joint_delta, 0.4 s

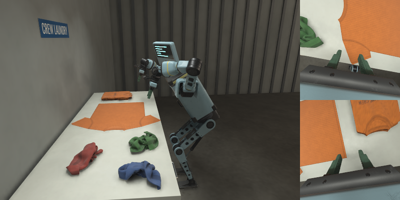R joints 141 69 -79 117 95 -99 47, 477 -346 1042, 34 1 -94, 2 -100 0, 52. L joints 37 132 19 134 120 -62 50, 393 298 1042, 34 0 -94, 0 -100 0, 52. Torso joints 328. Base. Camera 452 1854 1489, -4 -95 -29, -100 5 -2

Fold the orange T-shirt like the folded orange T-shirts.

R498504501503497505499497 L499500501500500500501497 B500500500
